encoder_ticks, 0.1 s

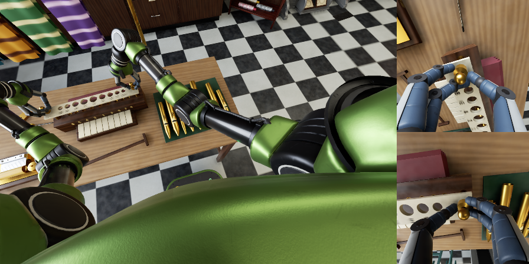R joints -29 49 60 35 -88 122, 645 164 143, 0 0 -100, 4 -100 0, 13, tips 0 -16 144, 12 13 145, -12 14 145. L joints 37 40 77 32 -92 132, 621 556 145, 0 0 -100, 94 -33 0, 7, tips 0 16 143, 12 -23 147, -12 6 138. Torso joints 551. Base. Head -16 68. Camera 91 -13 751, 35 -10 -93, -28 -96 0
1719,2605,2727,2449,1045,3437,13,0,-16,144,12,13,145,-12,14,145,2471,2500,2930,2417,1002,3552,7,0,16,143,12,-23,147,-12,6,138,551,0,0,2048,1866,2823

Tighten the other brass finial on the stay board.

1718,2603,2734,2446,1044,3446,0,0,8,133,12,-4,137,-12,-9,133,2473,2503,2925,2419,1001,3548,24,0,22,145,12,-26,146,-12,-15,144,551,0,0,2048,1866,2823
